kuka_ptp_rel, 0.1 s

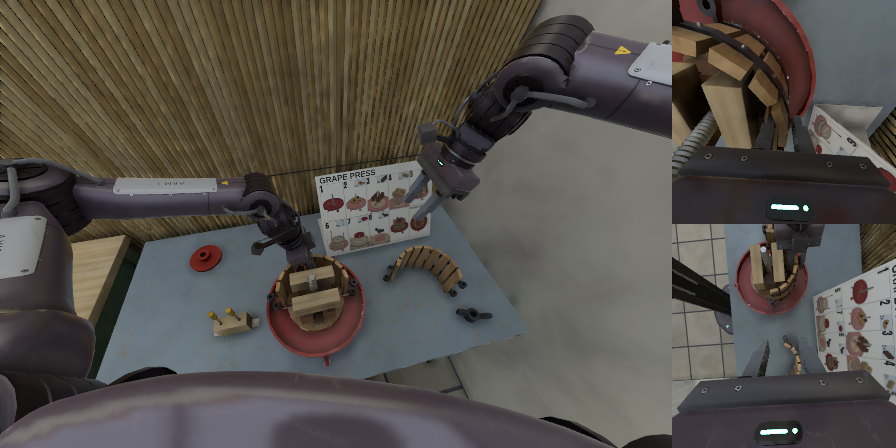R joints 122 43 -111 100 -71 40 -137, 476 -125 385, -12 36 -93, 95 33 1, 41. L joints 90 46 -110 110 -56 -4 -101, 448 117 155, 8 -25 -96, 95 31 0, 23. Torso joints 811. Base. Camera 132 8 735, 62 6 -78, 10 -99 0

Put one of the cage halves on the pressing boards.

L: GRIP(29.9)
